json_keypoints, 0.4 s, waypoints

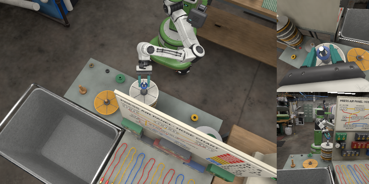R 906 54 364, 71 34 -61, 43 -90 0, 45. Base. Camera 1382 263 1548, -33 -17 -93, -44 90 -1
{"arm": {"points": [820.5, 13.5, 437.6, 892.4, 83.4, 364.2, 920.0, 25.0, 364.0]}, "base": [0.0, 0.0, 0.000]}

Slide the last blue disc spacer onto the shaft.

{"arm": {"points": [820.1, 14.5, 370.2, 894.1, 79.8, 296.6, 917.4, 30.3, 296.5]}, "base": [-0.1, 0.0, 0.000]}
